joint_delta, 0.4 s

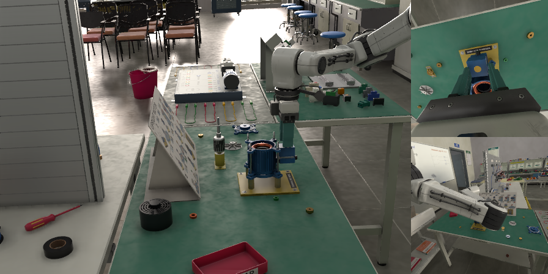R joints 84 65 -106 133 61 -95 51, 684 -130 875, 1 1 -100, 1 100 1, 40. Torso joints 449. Base. Camera 917 1109 1369, 0 -93 -36, -100 2 -5

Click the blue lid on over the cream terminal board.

R499495493499492502503500 B500500500
